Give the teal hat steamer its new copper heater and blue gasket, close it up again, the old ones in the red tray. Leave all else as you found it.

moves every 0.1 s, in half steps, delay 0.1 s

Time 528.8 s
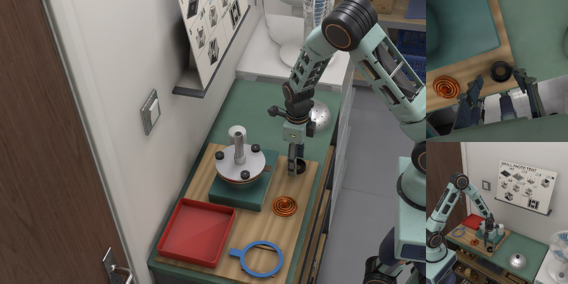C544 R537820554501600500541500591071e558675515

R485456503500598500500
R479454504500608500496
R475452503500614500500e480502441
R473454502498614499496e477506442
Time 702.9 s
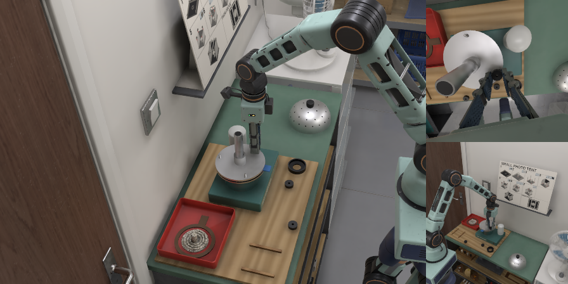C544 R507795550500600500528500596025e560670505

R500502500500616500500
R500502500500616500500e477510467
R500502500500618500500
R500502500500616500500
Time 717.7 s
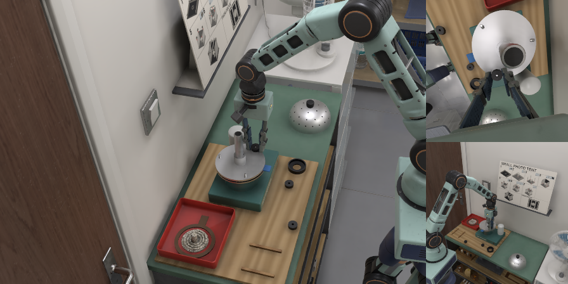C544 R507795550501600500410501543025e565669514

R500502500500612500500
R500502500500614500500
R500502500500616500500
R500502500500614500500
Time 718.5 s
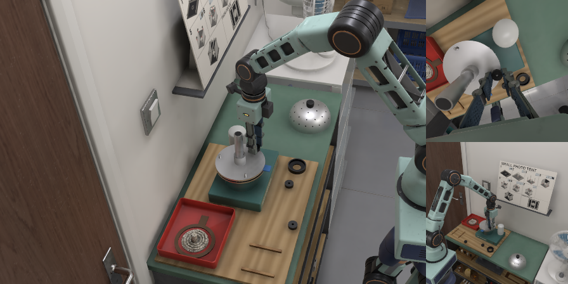C544 R507795550501600500558500582025e558671503

R500502500500614500500
R500502500500612500500
R500502500500614500500
R500502500498616499500
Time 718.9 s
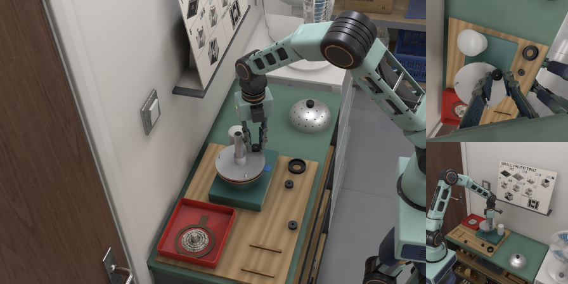C544 R507795550501600500598499520025e554673496

R500500500498614499500
R500500500500612500500
R500500500498614499500e472522464
R500500500498614499500
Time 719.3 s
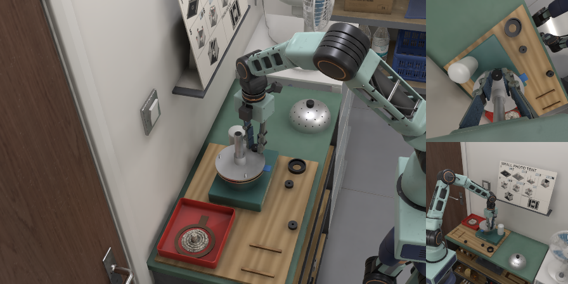C544 R507795550500600500572500430025e550675490

R500500500500614497500
R500502500500614497500
R500500500498614499500
R500500500498616499500
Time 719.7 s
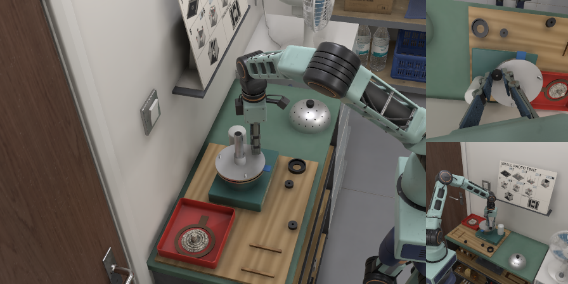C544 R507795550501600500493500400025e544681483

R500500500498616499500
R500500500500606500500
R500500500500564500500
R500500500500524500500
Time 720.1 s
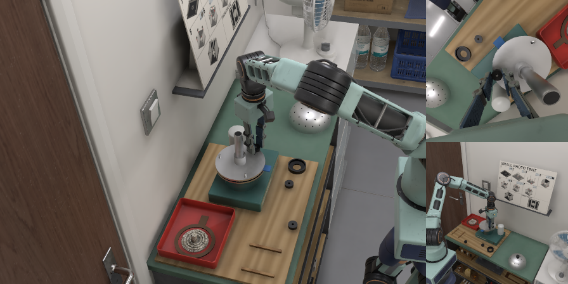C544 R507795550501600500421500439025e539687477

hold
hold
R500500500500500500510
hold
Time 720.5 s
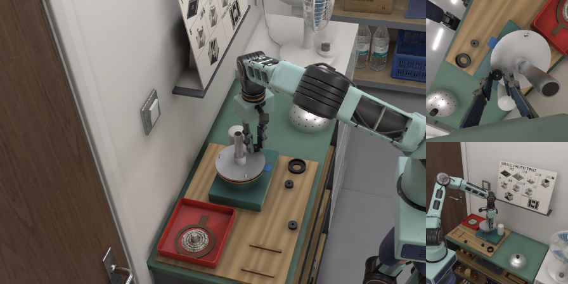C544 R507795550501600500415500448025e539688476

hold
hold
R500500500500492500500
R500500500500452500500e505492509
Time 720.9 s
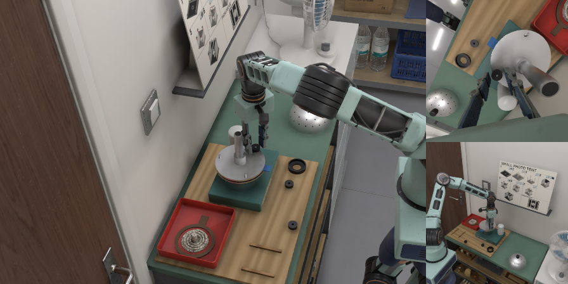C544 R507795550501600500415500448036e539688476

R500500500500412500500
R500500500500394500500
R500500500500390500500
R500500500500388500500
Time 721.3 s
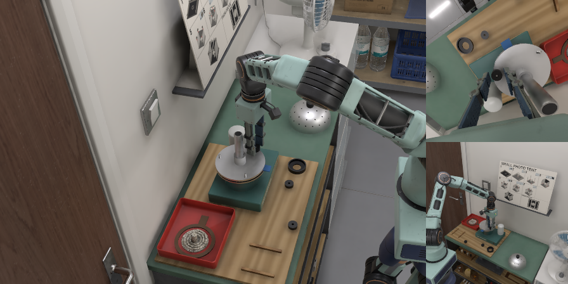C544 R507795550501600500455500411036e541684480

R500500500499390502500
R500500500499390502500
R502500501502390501500
R500500500502388501500
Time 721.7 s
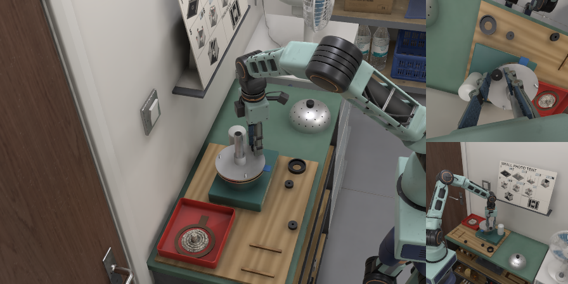C544 R507795550501600499536499407036e547678487

R500500500500390500500
R500500500500392500500e516488525
R500498500500390500500
R501500498500390500500
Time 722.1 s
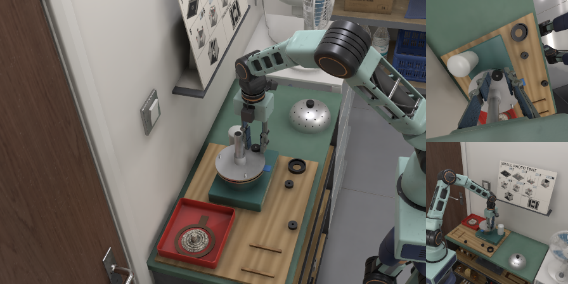C544 R507795550501600500594499465036e551674493

R499500502500390500500
R500500500500390500500
R500500500500388500500
R500500500500390500500
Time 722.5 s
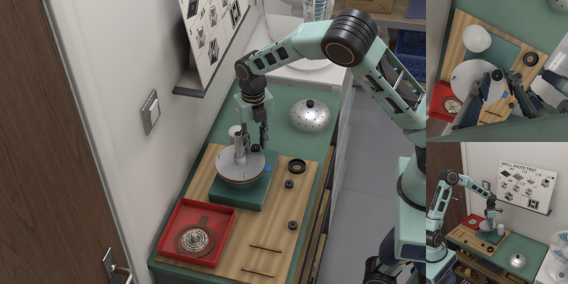C544 R507795550501600500589499546036e556672499

R500500500500392500500
R500500500500390500500
R500500500500390500500
R500500500500390500500
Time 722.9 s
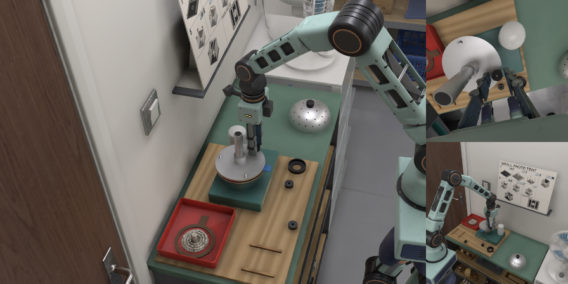C544 R507795550501600500524499597036e560670505

R500500500500388500500
R500500500500390500500
R500500500500392500500
R500500500500390500500e513500520
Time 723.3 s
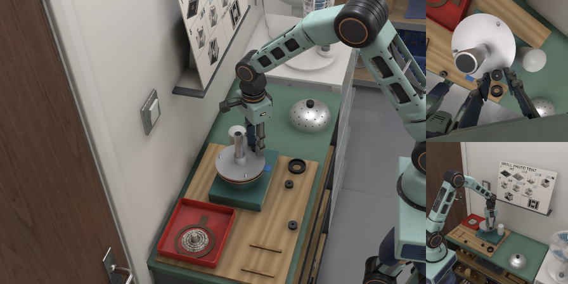C544 R507795550501600500453500588036e563669511

R500500500500390500500
R500500500500388500500
R502500501500390500500
R500500500500390500500
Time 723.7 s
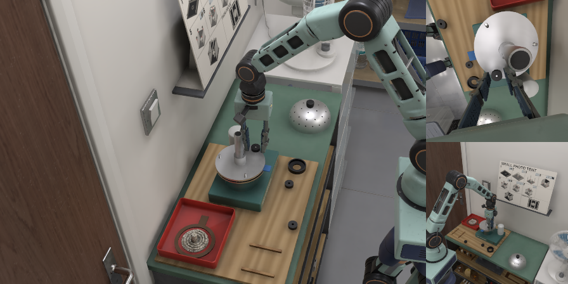C544 R507795549500600500401500514036e567669516

R500500500500394500500
R500500500500412500500
R500500500500438500464
R500500500500466500500
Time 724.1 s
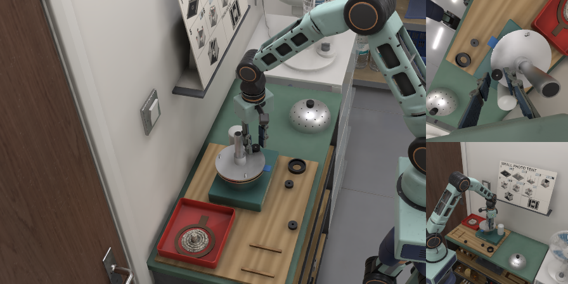C544 R507795550500600500419500441036e570670522

hold
hold
hold
hold
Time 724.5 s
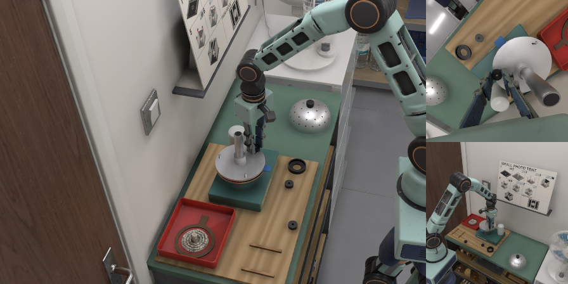C544 R507795550500600500429500430024e571670523

R500500500498508499500
R501500498498548499500
R501500498500592500500
R501500498500612500500
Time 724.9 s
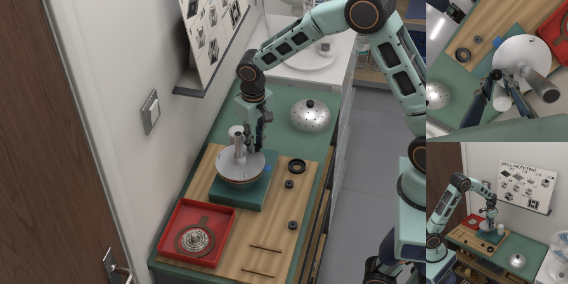C544 R507795550500600500419500442024e570670522

R501500498500616500500
R500500500500616500500
R500500500500614500500e479498469
R498500499500612500500
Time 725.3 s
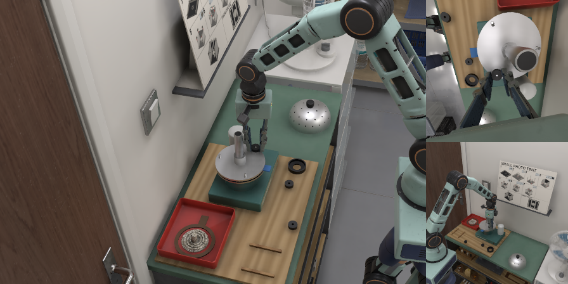C544 R507795550500600500403500524024e567669516

R498500499500614500500
R498500499500616500500
R498500499498614499500
R498500499498616499500
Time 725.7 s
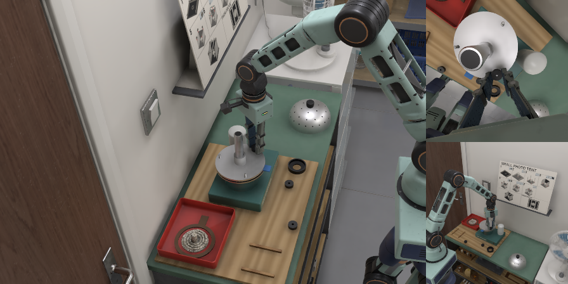C544 R507795550500600500455500589024e563669510

R498500499500616500500
R499500502500614500500
R499500502500614500500
R499500502500614500500
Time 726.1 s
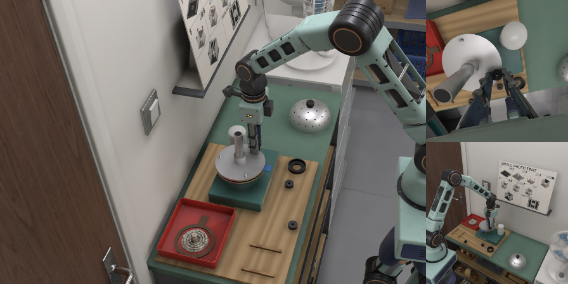C544 R507795549501600500540500592024e559670504

R499500502500616500500e477510467
R499500502500616500500
R499500502500616500500
R499500502500614500500
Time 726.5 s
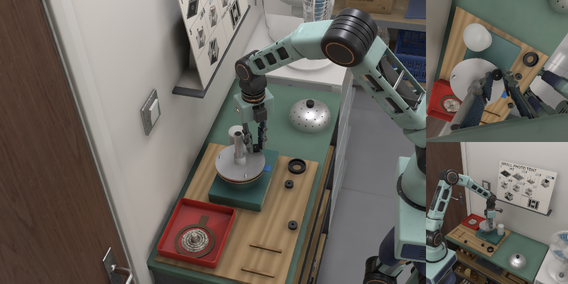C544 R507795549501600500596499528024e554672498

R499500502500614500500
R500500503500614500500
R502500501500614500500
R502500501498616499500e474524465
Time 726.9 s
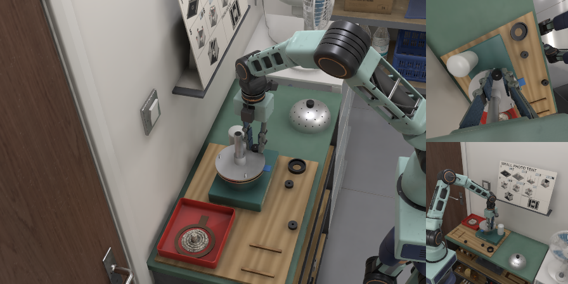C544 R507795550501600500584499445024e550675492

R502500501498614499500
R500500500500614497500
R500500500498614499500
R500500500498614499500
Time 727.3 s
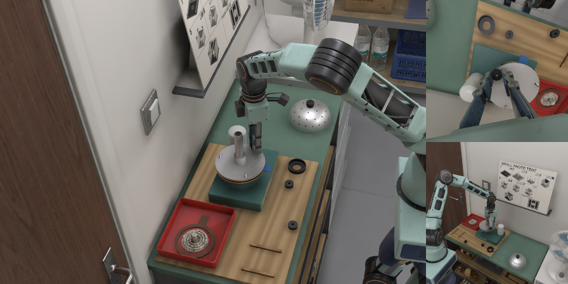C544 R507795550500600500522500402024e545680484

R500500500498612499500
R500500500498596499500
R500500500500578500500
R500500500500560500500
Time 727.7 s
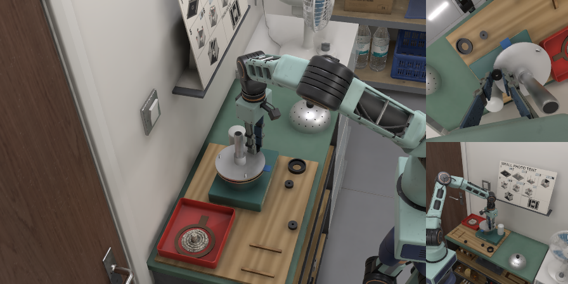C544 R507795550500600499437500422024e540685479

R500500500500544500500e487518485
R501500498498526499500
hold
hold
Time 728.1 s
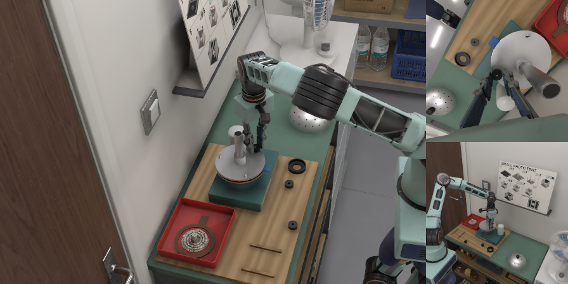C544 R507795550500600500416500445024e538688476

R501500498500504500511
hold
hold
hold
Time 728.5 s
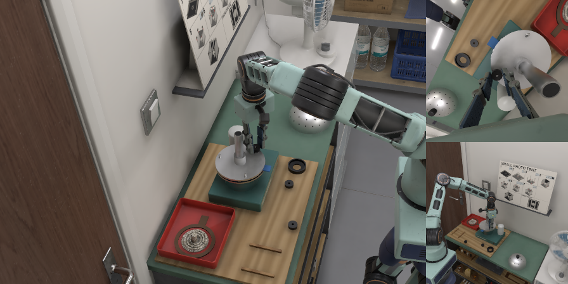C544 R507795550500600500415500447031e538689476

R500498500
R500482500501496498500
R502468501500488500500
R515464509500460500500
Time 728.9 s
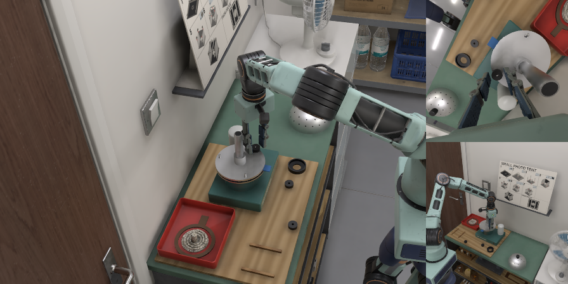C544 R507795550500600500415500447036e538688476

R533470520500430500500
R549486525500408500500
R560502526500398500500
R563514526500394500500
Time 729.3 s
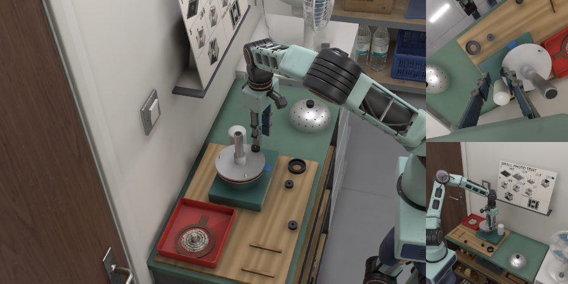C544 R514788553501600500449500414036e545680481

R563524520500392500500
R557534511500392500500
R552540502502394501500
R545548491502392501500
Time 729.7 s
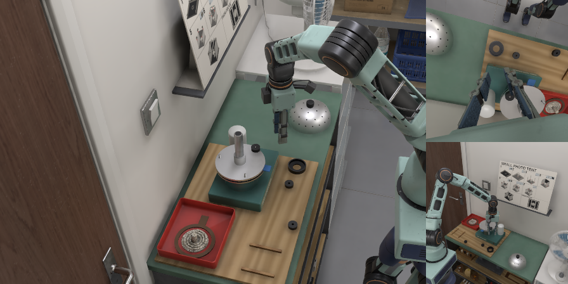C544 R527793557501600499528499404036e554672491

R533554480500394500500
R517556468501394498500
R506554459501394498500
R497550452500394500500
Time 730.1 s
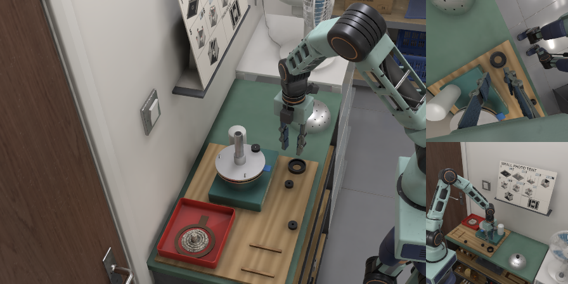C544 R535805553501600500589499455036e559669499

R489546451500394500500
R484538455500404500500
R485532458500418500500
R488522470500440500500
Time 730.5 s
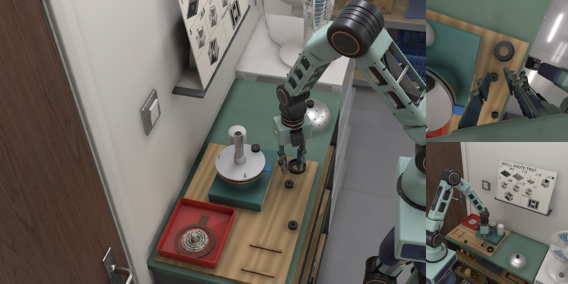C544 R533815543501600500595499531036e559670504

R492514481499460502500
R496506489499480502500
hold
hold
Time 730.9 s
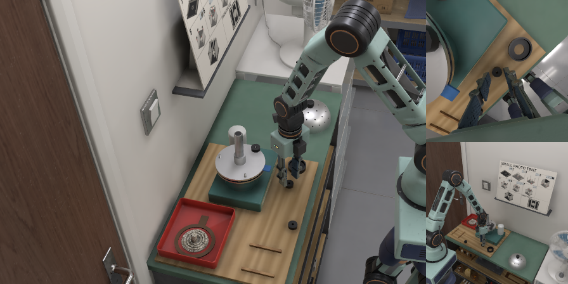C544 R531819538501600500580499561036e558671505

hold
R502514501498500499500
R502528501
R499528502
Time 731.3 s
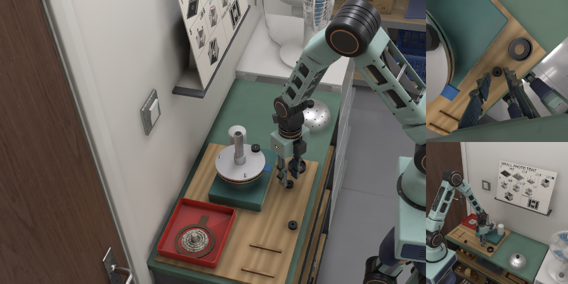C544 R531819538501600500579499561036e557672506

R497518500
R500508500
hold
R500500500
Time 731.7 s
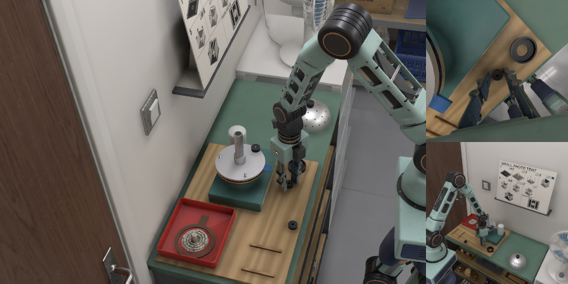C544 R531824538501600500579499561036e555675508

R500500500500500500464
hold
hold
hold
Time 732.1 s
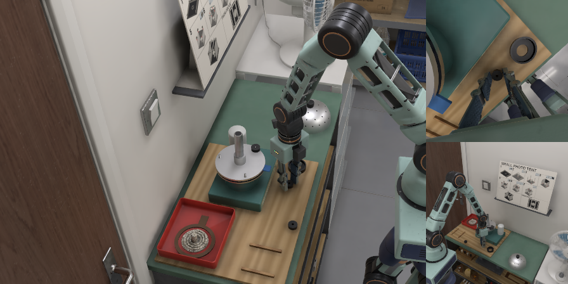C544 R531824538501600500579499561026e555675509

hold
hold
hold
hold
R503488492500482500500
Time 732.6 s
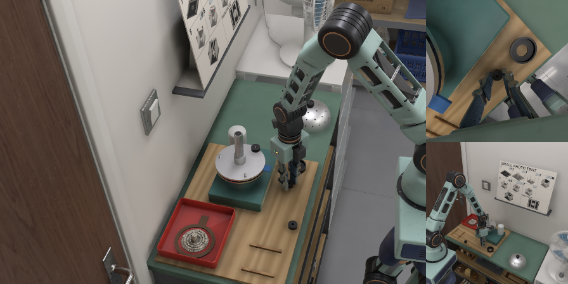C544 R531824538501600500579499561025e555675509

R505472484500460500500
R506460472500430500500
R504452462500404500500
R497446465500392500500
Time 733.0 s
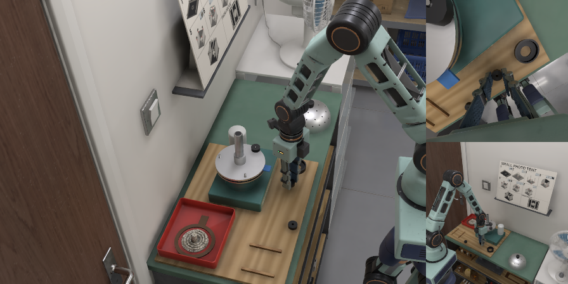C544 R532819534501600500557500582025e560670507

R489444469500390500500
R479444471498388499500
R474444475498386499500
R466446482500388500500e530486493
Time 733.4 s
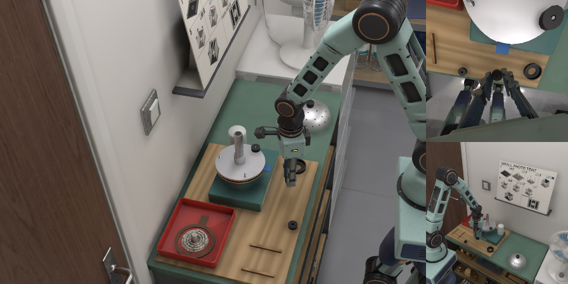C544 R529806527501600500477500597025e572663504

R461448485500388500500
R457450487500388500500
R453452492500386500500
R451454495498386499500
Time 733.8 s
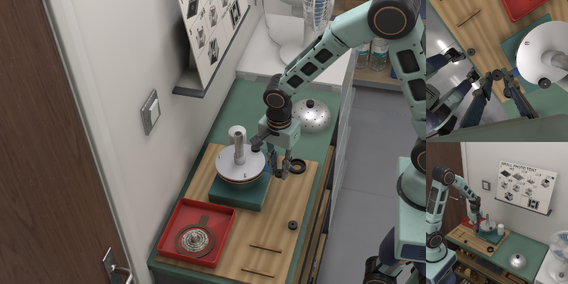C544 R521795524501600501411500546025e577660503

R448458498498386499500
R446460501499388502500
R445462503499388502500
R448470503499396502500
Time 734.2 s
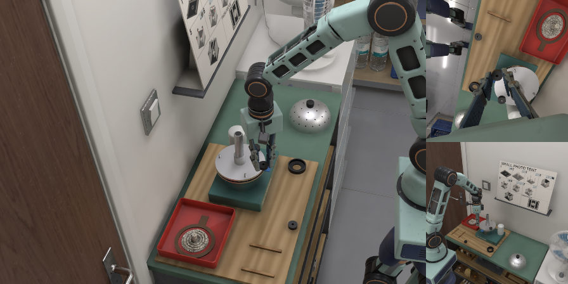C544 R509785523501600500407501462025e577661507

R452482503500408500500
R465494503500432500500
R478504503499456502500
R492506501500478503500
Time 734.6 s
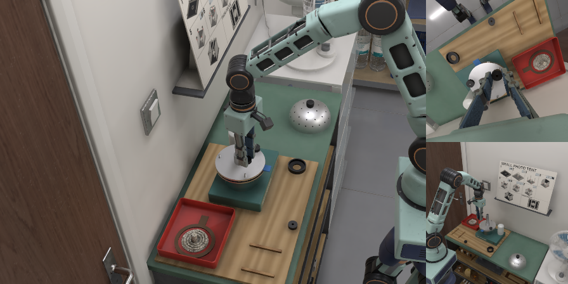C544 R499780524502600500451501413025e573665513

hold
hold
hold
R500520500
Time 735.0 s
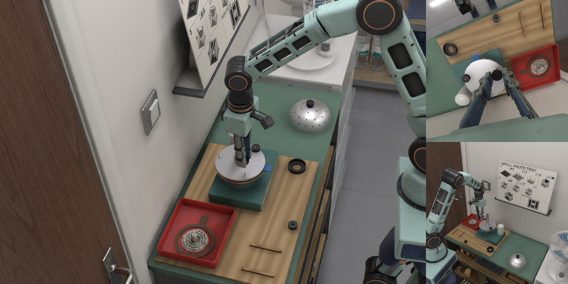C544 R498781524500600500460500408025e573665513

R500538500
R500546500
R500540500
R500532500500500500500
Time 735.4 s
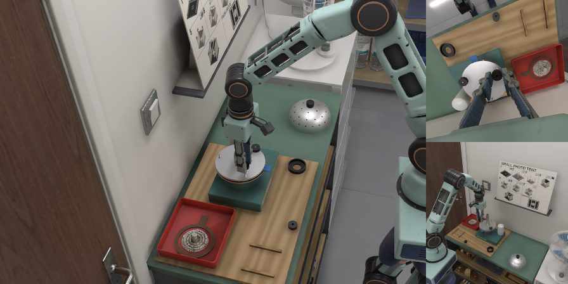C544 R498788524501600500460500408025e570667515

R500522500
R501512498
hold
hold
